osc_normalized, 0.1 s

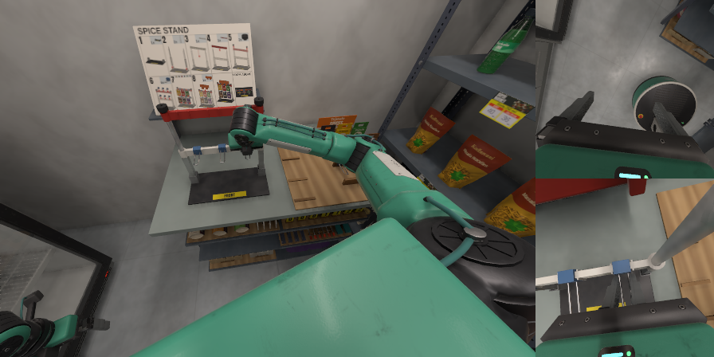R 643 -192 1037, 48 -15 -86, -30 -95 0, 19. L 343 439 823, 0 0 -100, 0 -100 0, 110. Base. Head -26 49. Camera 124 -32 1488, 59 -29 -75, -43 -90 0

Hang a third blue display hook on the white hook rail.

[-0.003, 0.004, -0.001, -0.004, -0.008, 0.000, 0.39, 0.000, 0.000, 0.000, 0.000, 0.000, 0.000, -1.00, 0.000, 0.000, 0.000, 0.000, 0.000]
